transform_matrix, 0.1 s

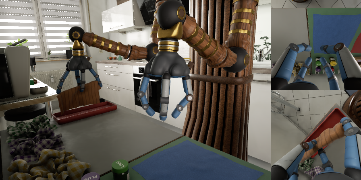R 659 -353 906, 0 -14 -99, 7 99 -14, 0, tips 0 -8 182, 116 0 177, 0 11 181, -116 0 177. L 625 246 908, 14 0 -99, -70 71 -10, 50, tips 0 35 179, 34 0 179, 0 -35 179, -35 0 179. Base. Camera 1007 630 1100, -58 -79 -22, -80 60 -5
right matrix: -0.998 0.065 0.001 0.659 0.064 0.989 -0.136 -0.353 -0.010 -0.136 -0.991 0.906; gripper: 0.000; thumb: 0.000 -0.008 0.182; index: 0.116 0.000 0.177; middle: 0.000 0.011 0.181; ring: -0.116 0.000 0.177
left matrix: -0.705 -0.696 0.138 0.625 -0.703 0.712 -0.001 0.246 -0.097 -0.098 -0.990 0.908; gripper: 0.050; thumb: 0.000 0.035 0.179; index: 0.034 0.000 0.179; middle: 0.000 -0.035 0.179; ring: -0.035 0.000 0.179
base: 0.000 0.000 0.000

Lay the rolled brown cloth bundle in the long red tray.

right matrix: -0.998 0.065 0.001 0.659 0.064 0.989 -0.136 -0.353 -0.010 -0.136 -0.991 0.899; thumb: 0.000 0.008 0.173; middle: 0.000 -0.010 0.169
left index: 0.035 0.000 0.179
